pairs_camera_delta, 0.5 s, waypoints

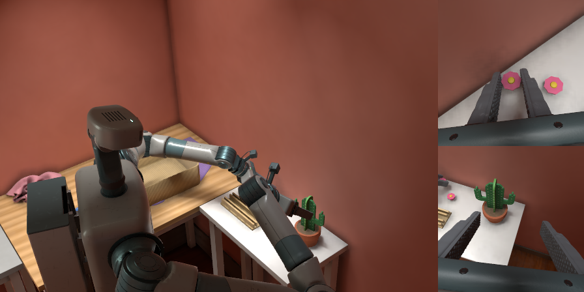R 232 191 1657, 53 26 81, 73 34 -59, 100. L 213 179 2116, 73 53 43, 10 54 -83, 31. Base. Camera 1372, -6 -83 -55

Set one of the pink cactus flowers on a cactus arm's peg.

R: position x=+0 y=+0 z=+0 rotation rx=+0.0 ry=+0.0 rz=+0.0 | L: position x=-12 y=-10 z=-191 rotation rx=+2.1 ry=+27.3 rz=+18.4 grip=-10 | base forward=+0 left=+0 turn_left=+0.0
